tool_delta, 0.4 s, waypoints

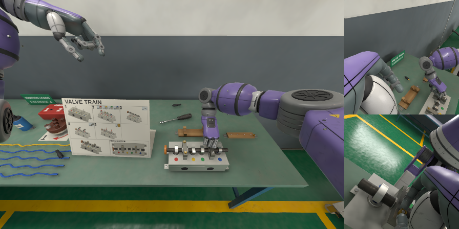R 175 468 311, 0 100 -5, -1 -5 -100, 0, tips 17 35 105, 18 57 108, 6 44 73, -10 40 65. L -224 87 345, 49 77 -40, -64 0 -77, 25, tips 15 -19 125, 15 -75 125, 6 -43 74, -10 -40 66. Base. Head 0 42. Camera 576, 0 67 74, 100 0 0

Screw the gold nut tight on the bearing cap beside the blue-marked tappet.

R500499500500499525500t501508497i502490495m500500496r500500496 L500500500500500500499t500500500i500500500m500500500r500500500 B500500500 E500500
